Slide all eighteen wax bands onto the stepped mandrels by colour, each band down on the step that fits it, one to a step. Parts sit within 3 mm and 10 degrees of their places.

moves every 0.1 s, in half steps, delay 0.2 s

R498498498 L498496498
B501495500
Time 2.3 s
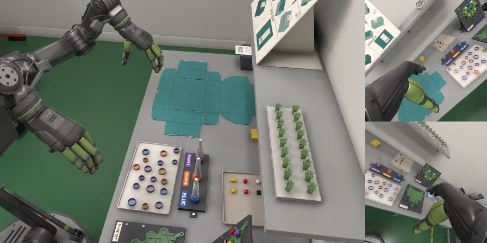C544 R436641374499600500595501470096t515488623i521606624m504606625r487607622l472604602e383607311 L462650477499600500405499530096t515512623i521394624m504394625r487393622l472396602e401654522

B503482500
L496496494 B505467500
R494498484 B507456501
B508452501
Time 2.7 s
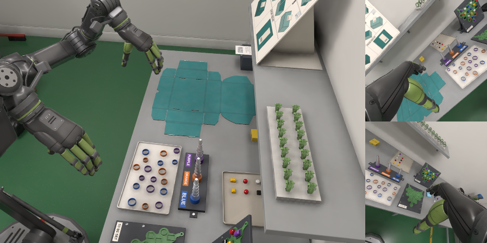C544 R436641371499600499595501470096t515488623i521606624m504606625r487607622l472604602e382607308 L462651474499600499405499530096t515512623i521394624m504394625r487393622l472396602e401654519

B508455500
B506466500
B503482500
hold
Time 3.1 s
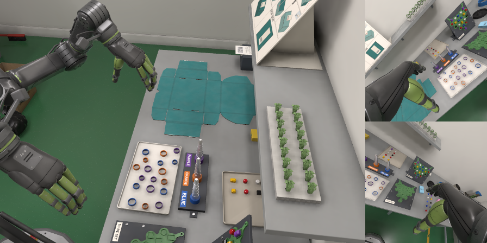C544 R432642346499600501595501470096t515488623i521606624m504606625r487607622l472604602e379607287 L459649450499600500405499530096t515512623i521394624m504394625r487393622l472396602e399654499

hold
hold
hold
hold
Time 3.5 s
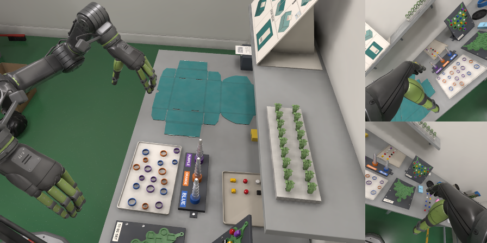C544 R432641348499600499596500470096t515488623i521606624m504606625r487607622l472604602e379607284 L459650451499600499404499530096t515512623i521394624m504394625r487393622l472396602e397654495

hold
hold
hold
hold
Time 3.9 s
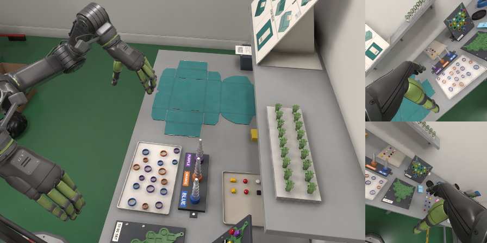C544 R432641346499600500595501470096t515488623i521606624m504606625r487607622l472604602e379607283 L459650449499600500405499530096t515512623i521394624m504394625r487393622l472396602e398654494

hold
Lm500502500
Li498500500m500519499r500511501l500502501
Li496500500m500544485r500542494l502524507
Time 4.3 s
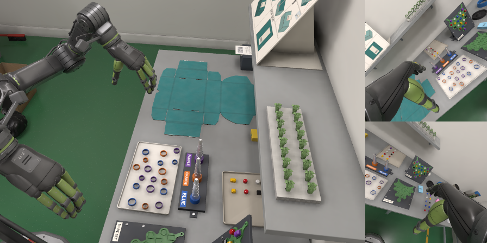C544 R432641347499600500595501470096t515488623i521606624m504606625r487607622l472604602e379607283 L459650450499600500405499530096t515512623i521394624m504394625r487393622l472396602e397654495

Li495500500m501555462r502564467l506554496
Lm502542456r503551448l507561468
Li498500500m502518468r502524456l504538454
Lm501504487r501504479l502512463
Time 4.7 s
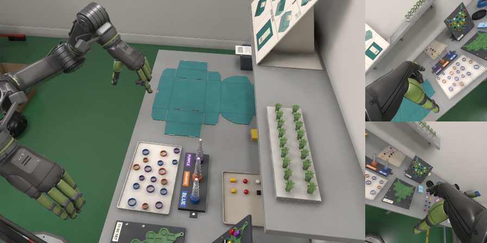C544 R432641346499600500595501470096t515488623i521606624m504606625r487607622l472604602e379607283 L459650450499600500405499530076t515512623i517395624m505447600r488449603l476437606e397654494

Lm500501494l500500483
Lt500499500i500501500m500500496r500499495l501500494
R496498496 L500508492t500488501i500511501
R496498492 L502524482500498500500t500486501i500512501
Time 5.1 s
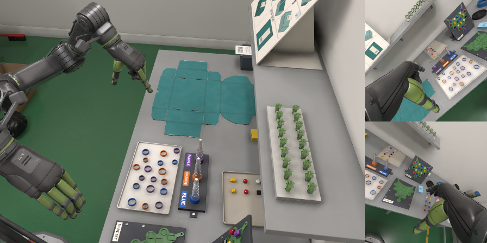C544 R432641346499600500595501470096t515488623i521606624m504606625r487607622l472604602e379607283 L459650450499600500405499530072t515512623i516395624m506456577r490461570l479461561e397654494

R496498488 L506544470498490498500t500486499i499515495r500500499
R496498482 L508562460494480494500t500489493i500514488
R494498476 L508566456490472492500t500487485i500514483
R494498470 L508562458488466492500t500490485i501511488
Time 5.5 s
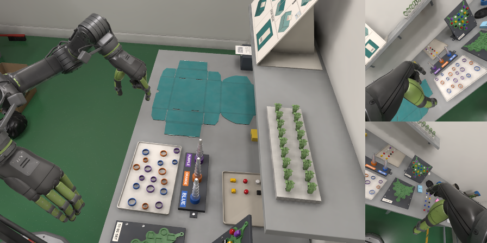C544 R432641345499600500595501470096t515488623i521606624m504606625r487607622l472604602e379607282 L460658445500600498403500524048t515497624i515412622m506456575r490460566l479461559e396656495

R494498466 L508562460488466494500t501491489i501503494
R494498464 L508562460488466494500t501496495i501503499
R494498462 L508562460488464492500
R492498460 L508562462488464492500t500498499i500501499
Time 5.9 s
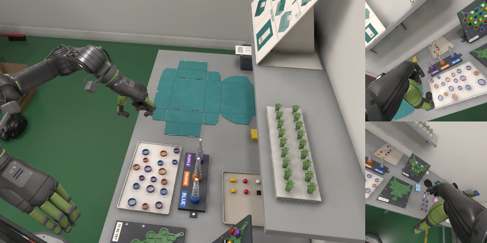C544 R431641338499600500595501470096t515488623i521606624m504606625r487607622l472604602e376609277 L463673436506599491400506500028t516483608i516424608m506456575r490460566l479461559e394659496

R492498462 L508560462488466492500t500495499i500504499m500500498r500500498l500499499
R492498462 L508560460488466492500t500499500i499500500m500500499r500500499l500499500
R494498464 L508562460488464492500
R494498466 L508562460488464494500i500498500r500500501l500500501
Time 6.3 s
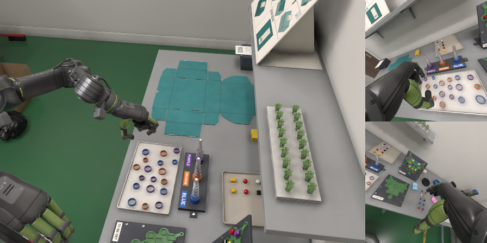C544 R430641330499600500596501470096t515488623i521606624m504606625r487607622l472604602e372611271 L465687427515598485404511472023t516479606i517427607m506456574r490460566l479461559e398669491

R494498470 L508562460488464494500m500500501
R494498476 L508562462488466492500
R496498482 L508562462490466492500
R496498488 L508564458490464494500
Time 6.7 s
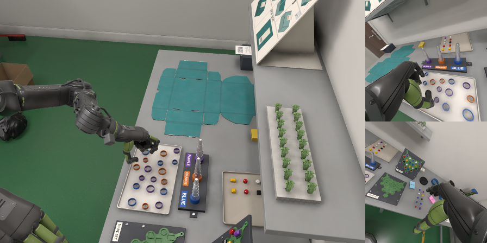C544 R430641323499600500595501470096t515488623i521606624m504606625r487607622l472604602e368613267 L468701418525595481416511447025t516481606i517425607m506456574r490460566l479461560e403683481

R496498492 L508562460490470494500e508546442
L508558462494480496500
R498498500 L506544472496490498500
L502528482498496498500
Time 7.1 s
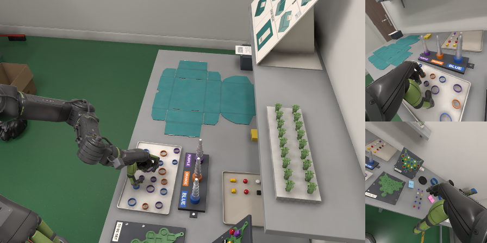C544 R429641320499600500595501470096t515488623i521606624m504606625r487607622l472604602e366614265 L470715410534592481432510428025t516481606i517425607m506456575r490460566l479461560e405695468

L500514490
L500506496
hold
hold
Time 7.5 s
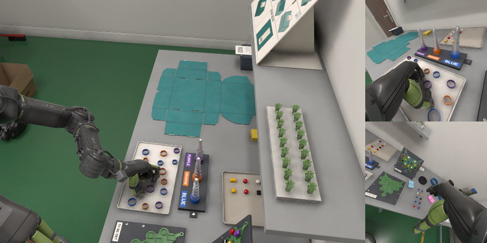C544 R429641321499600500595501470096t515488623i521606624m504606625r487607622l472604602e366614265 L471721406535592481434510425025t516481606i517425607m506456575r490460566l479461560e405699463

hold
hold
L498496500
R496496500 L496494500
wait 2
R496498498 Lt500499500i500501500
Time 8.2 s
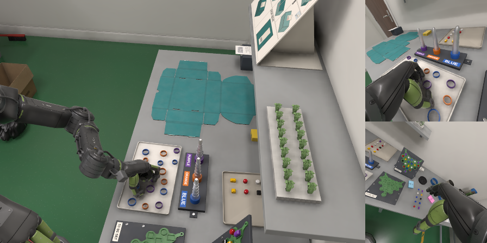C544 R429641321499600500595501470096t515488623i521606624m504606625r487607622l472604602e366614265 L471721406535592481434510425025t516481606i517425607m506456575r490460566l479461560e404700463

L502506502t500498500i500502500
L504512502t500490497i501510497m500500497r500500498l500500498
L502512502t500497499i500503499m500500499r500500499l501500500
L500510500t501488496i502512496m500500498r500500498l500500498
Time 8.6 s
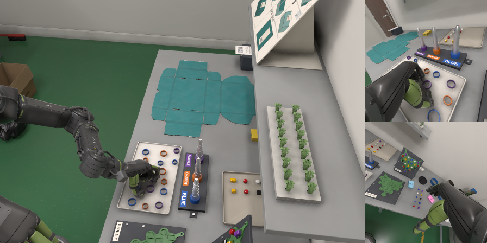C544 R429641320499600500595501470096t515488623i521606624m504606625r487607622l472604602e366614265 L472722406535592481434510425023t516479606i517427607m506456574r490460566l479461560e404700463

Lt500500501i500502501m500500501r500500501l500500501
Lt501494499i501507499m500500498r500500498l500500499
Lt500506502i499494503m500500502r500500501l500500501
Lr500500501
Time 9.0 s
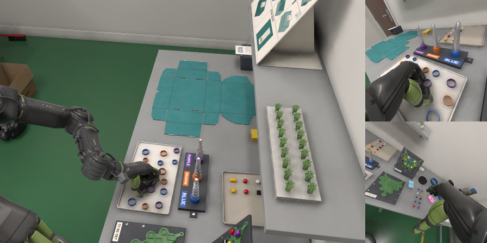C544 R429641320499600500595501470096t515488623i521606624m504606625r487607622l472604602e366614265 L472724406535592481434510425012t517472605i518435606m506456573r490460565l478461559e404700463

Lt500502501i499498501
L500498500t500497500i500505499m500500499r500500499l501500499
L502500498i501506499m500500497r500500497l501500498
Ll501500497
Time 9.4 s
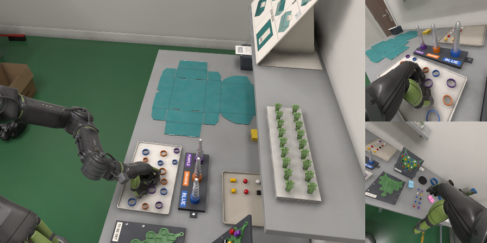C544 R429641320499600500595501470096t515488623i521606624m504606625r487607622l472604602e366614265 L472724406535592481434510425017t517475606i517431608m506456574r490460566l478461559e404700463

Lm500500497r500500497
Lm500500497r500499498l500499498
Lt501499500i500501500
Lt501498500r500499499
L498496500i500502500m500500499
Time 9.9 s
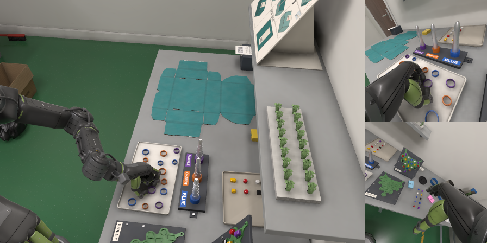C544 R429641320499600500595501470096t515488623i521606624m504606625r487607622l472604602e366614265 L472724406535592481434510425012t517473606i518435607m506456570r490460562l479460556e404700462

L500492502
L502484504t500498499
L512472510i501503499
L526460520
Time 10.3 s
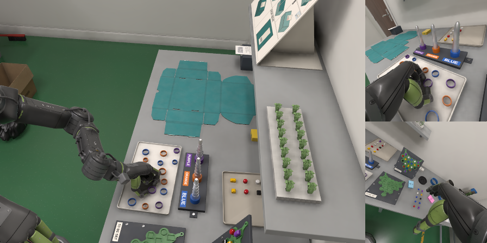C544 R429641320499600500595501470096t515488623i521606624m504606625r487607622l472604602e366614265 L473724406535592481434510426011t518472606i518435608m506456568r490459561l479460555e404700463

L544448534e522468514
L558442544e524460516
L564440548e524460514
L564438550
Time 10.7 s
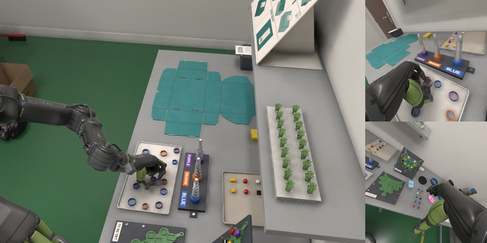C544 R429641320499600500595501470096t515488623i521606624m504606625r487607622l472604602e366614265 L479716410535592481434510425011t518471606i518435608m506456568r490459561l479460555e407696464

L564438548
L564440548
L564442548
L562446548
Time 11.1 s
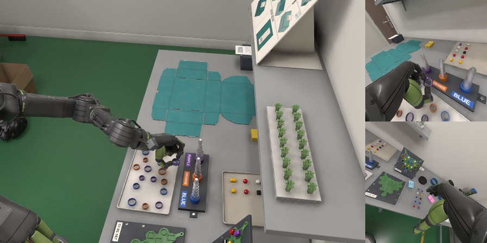C544 R429641320499600500595501470096t515488623i521606624m504606625r487607622l472604602e366614265 L493703421535592481434509426011t518471606i518435608m506456568r490459561l479460555e412688467

L554460542
L542474532
L528488522
L516498514
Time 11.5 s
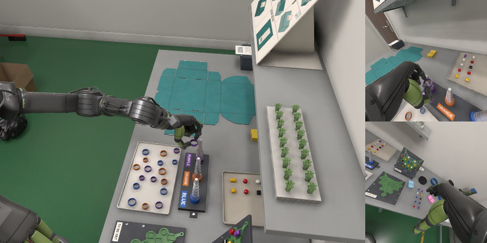C544 R429641320499600500595501470096t515488623i521606624m504606625r487607622l472604602e366614265 L507693432535592481434509426011t518471606i518435608m506456568r490459561l479460555e417681466

L508502506
hold
hold
hold
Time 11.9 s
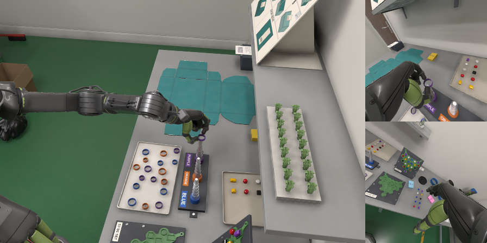C544 R429641321499600500595501470096t515488623i521606624m504606625r487607622l472604602e366614265 L512692435535592481434510426011t518471606i518435608m506456568r490459561l479460555e418679465

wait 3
L496498498
Lt499499500
hold
hold
L494504504
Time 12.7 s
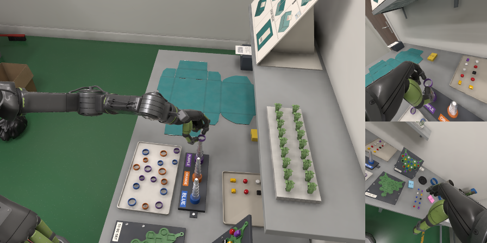C544 R429641320499600500595501470096t515488623i521606624m504606625r487607622l472604602e366614265 L512692435535592481434510425011t517471607i518435608m506456568r490459561l479460555e418679465

L492512506
L492528504
L496544502e488512508
L498556500
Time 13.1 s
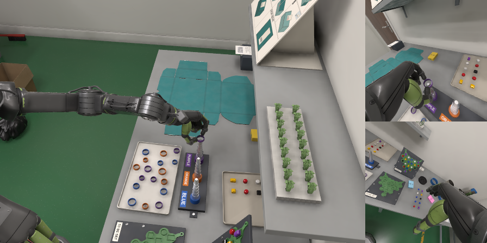C544 R429641320499600500595501470096t515488623i521606624m504606625r487607622l472604602e366614265 L511695436535592481434510425011t517472607i518436608m506456568r490459561l479460555e417680466

L498560498
L496560498
L496554500
L498540498
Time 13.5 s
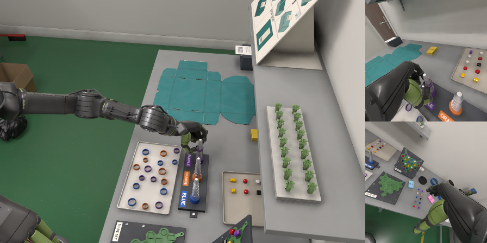C544 R429641320499600500595501470096t515488623i521606624m504606625r487607622l472604602e366614265 L511708436535592481434510425011t517472607i518436608m506456568r490459561l479460555e414684467

L498526496t500498499i500503499
L498514496
L498510496
L498502498
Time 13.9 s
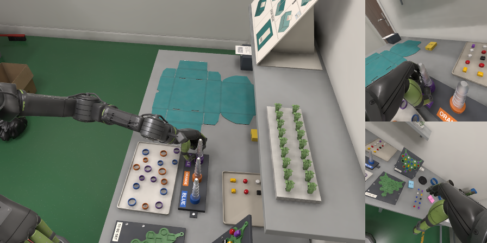C544 R429641321499600500595501470096t515488623i521606624m504606625r487607622l472604602e366614265 L511716436535592481434510425010t517471606i518436608m506456568r490459561l479460555e412688466

hold
hold
L496500498
L494500500t500499500i500501500
L484500508t500501500i500499500
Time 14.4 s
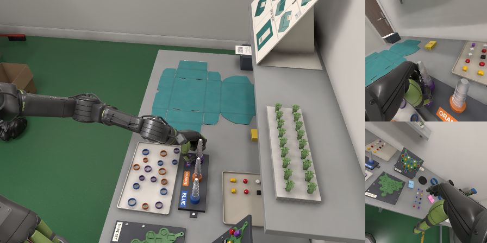C544 R429641320499600500595501470096t515488623i521606624m504606625r487607622l472604602e366614265 L511717436535592481434510425010t517471606i518436608m506456568r490459561l479460555e412688466

L468496514t500504500i500497500
L440494506502504500500t499507500i499493500m500500501r500500501e468496546
L416492494502506500500t500509502i499492500m500500503r500500502l500500502e460494552
L404494478502510502500t500506500m500500504l500501503e458494548
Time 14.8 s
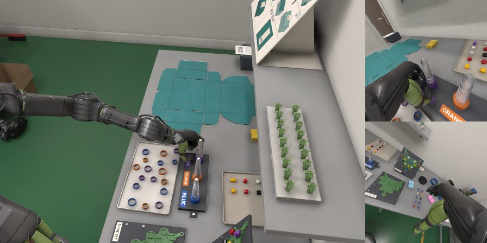C544 R429641320499600500595501470096t515488623i521606624m504606625r487607622l472604602e366614265 L508717438535592481434510426011t517472606i518435608m506456568r490459561l479460555e409688469

L402494468502514504500m500500504r500500502
L402498462504516504500m500500503r500500502l500501502
L404502462504514504500
L418510468502512504500m500500501r500500502
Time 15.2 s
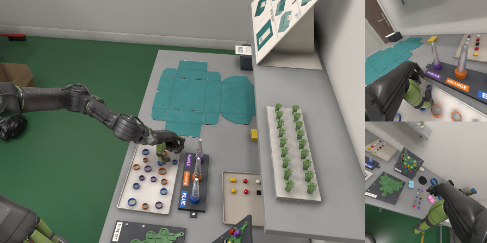C544 R429641321499600500595501470096t515488623i521606624m504606625r487607622l472604602e366614265 L488717434532592480429510431023t516480607i517427608m506456572r490459563l478460558e400687480

L438516476502508502500l501500501
L462518486502504502500r500501501
L480516494500502502500
L492508498
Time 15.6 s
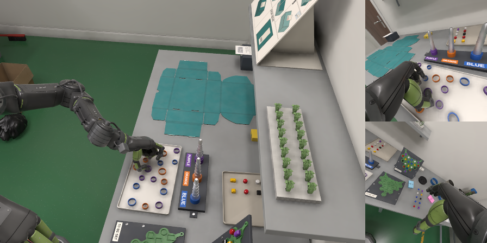C544 R429641320499600500595501470096t515488623i521606624m504606625r487607622l472604602e366614265 L470719427529593479423510437023t517480606i517427608m506456574r490459565l478461559e394687485

L496504500
hold
hold
L500496498
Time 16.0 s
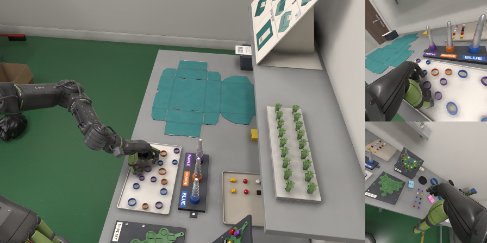C544 R429641320499600500595501470096t515488623i521606624m504606625r487607622l472604602e366614265 L468722427528594479422509438023t517480606i517427608m506456574r490460566l479461560e393687485

hold
Lt501495500i501505500
L498504500
L498510500i500505500
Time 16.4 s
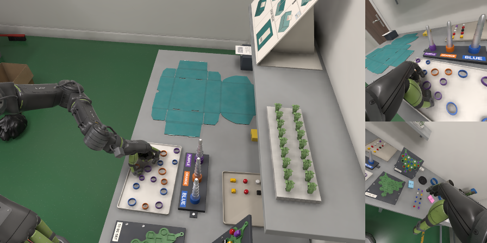C544 R429641320499600500595501470096t515488623i521606624m504606625r487607622l472604602e366614265 L468722427528594479422509438023t517480606i517427608m506456574r490460566l479461560e393688485

L498508500t500498500i500505500
L498504500t500498500i501505500
Li501505500
L498498498t500497500i500505500
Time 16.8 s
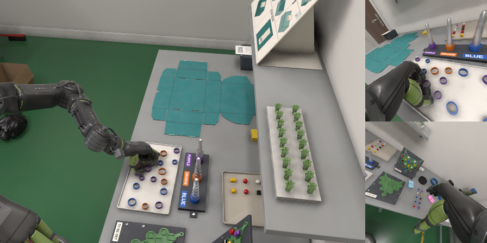C544 R429641320499600500595501470096t515488623i521606624m504606625r487607622l472604602e366614265 L468724427528594479422509438015t517475606i517434608m506456574r490460566l479461560e392688485

Lt500496500i500505500
Lt500500499i500501499
Lt500499499i500502498m500500498r500499498l500500498
Lm500500497r500500497
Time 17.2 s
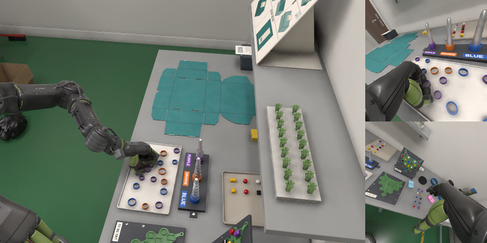C544 R429641320499600500595501470096t515488623i521606624m504606625r487607622l472604602e366614265 L468724427528594479422509438011t517473607i518437609m506456574r490460566l479461560e392688485

L498492500t500497499i500503499m500500497l500500497
L500482500m500500497r500500497e506488504
L506466500
L516452502m500500498l500499498
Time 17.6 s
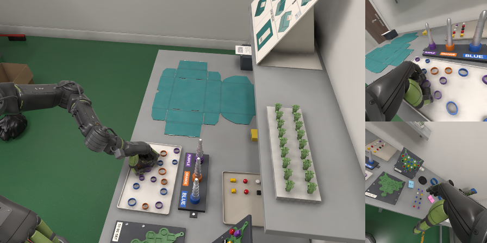C544 R429641320499600500595501470096t515488623i521606624m504606625r487607622l472604602e366614265 L468724427528594479422509438011t517473607i518437608m506456571r491460563l479461557e392688485

L534438506
L552430512
L566432514
L574436514
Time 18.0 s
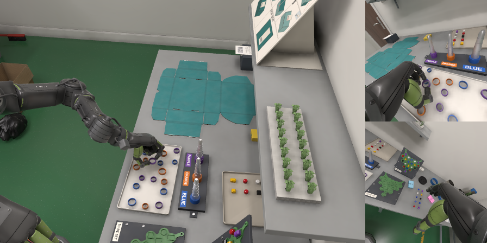C544 R429641320499600500595501470096t515488623i521606624m504606625r487607622l472604602e366614265 L474712428528594479422509438011t517472607i518436608m506456569r491460561l479460555e396685485

L576442514
L578448516
L580452516i501504498r499499499
L578456516
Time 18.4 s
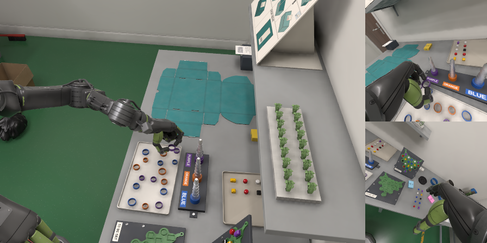C544 R429641320499600500595501470096t515488623i521606624m504606625r487607622l472604602e366614265 L491700431528594479422509438011t517472607i518436608m506456569r491460561l479460555e405682479

L568470514
L552484510e528484474
L534494506e516488486
L520500504
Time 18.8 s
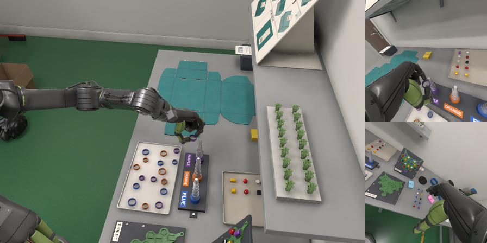C544 R429641320499600500595501470096t515488623i521606624m504606625r487607622l472604602e366614265 L508692435527594479422509438011t517472607i518436608m506456569r490459560l478460555e415679471

L508502502
L502500500
hold
hold
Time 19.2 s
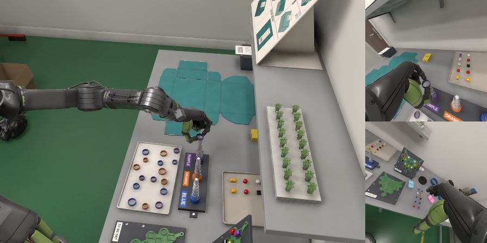C544 R429641321499600500595501470096t515488623i521606624m504606625r487607622l472604602e366614265 L512693436528594479422510438011t517472607i518436608m506456569r490459560l478460555e417677468

hold
L498504498502500498500
L498514496504500496500
L498526496504500494500
L498536498504500494500
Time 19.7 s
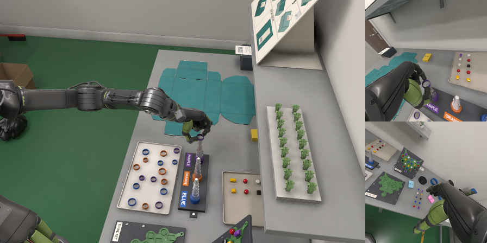C544 R429641320499600500595501470096t515488623i521606624m504606625r487607622l472604602e366614265 L512693436529594480422511438011t517472607i518436608m506456569r490459560l478460555e417677468

L498546500
L498552500
L498548498
L498540498
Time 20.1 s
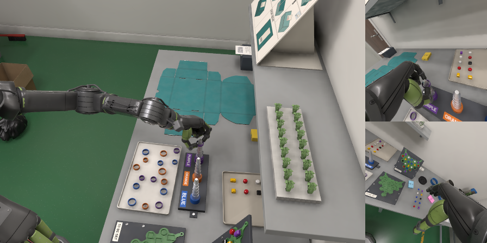C544 R429641320499600500595501470096t515488623i521606624m504606625r487607622l472604602e366614265 L513702435532593482422515439011t517472607i518436608m506456569r490459560l478460555e415681469

L496530498
L496518498
L498512498
L498506498
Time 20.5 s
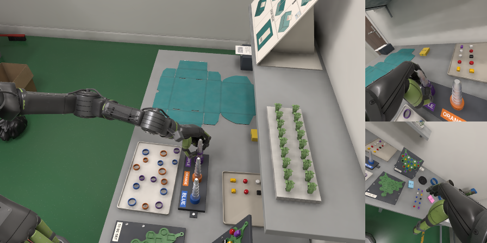C544 R429641320499600500595501470096t515488623i521606624m504606625r487607622l472604602e366614265 L513711435532593482422515439011t517472606i518436608m506456569r490459560l478460555e413685468

hold
hold
L496498500t500499499i501504499
L494498502t500499500i500501500
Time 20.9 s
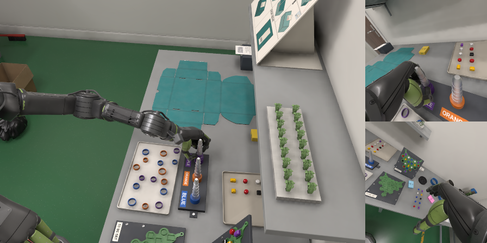C544 R429641321499600500595501470096t515488623i521606624m504606625r487607622l472604602e366614265 L513713435532593482422515439011t517472606i518436608m506456569r490459560l478460555e412686468

L486490506t500501500i500499500
L474480512t499504500i499497500
R496498500 L452468518t499506500i499495499
L432458522t499506500i499492499m500500503r500500502l500500502e466476556
